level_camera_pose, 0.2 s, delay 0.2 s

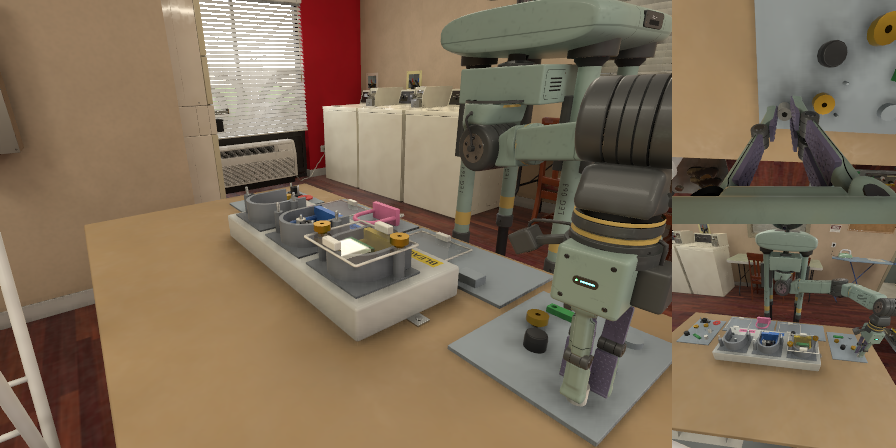R 234 279 302, 1 100 0, 79 0 61, 16. Base. Camera 309, -1 34 94, 100 3 0
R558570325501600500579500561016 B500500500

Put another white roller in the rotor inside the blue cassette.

R558565326501600500579500561009
